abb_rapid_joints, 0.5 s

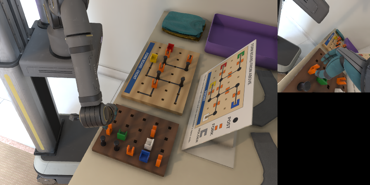R joints 65 45 -5 98 -152 -70 23, 239 -280 849, 0 0 -100, 34 94 0, 33, tips 12 17 104, 17 62 105, 3 62 105. Torso joints 578. Base. Camera 304 -762 1573, 4 65 -76, 100 0 6
MoveAbsJ [64.6,45.2,-4.6,97.9,-151.6,-70.2,23.2], vmax, fine, tool0;
g_MoveTo 33.0;
Set_thumb [12.4,16.5,104.5];
Set_index [17.3,62.1,105.0];
Set_middle [3.0,62.1,105.1];
Set_torso [578.0];
Set_base [0.0,0.0,0.0];

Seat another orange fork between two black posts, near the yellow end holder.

MoveAbsJ [64.4,46.9,-4.8,97.2,-151.2,-69.4,22.4], vmax, fine, tool0;
g_MoveTo 32.9;
Set_thumb [12.6,16.5,104.5];
Set_index [17.2,62.2,105.0];
Set_middle [3.0,62.2,105.1];
Set_base [-0.1,0.0,0.0];
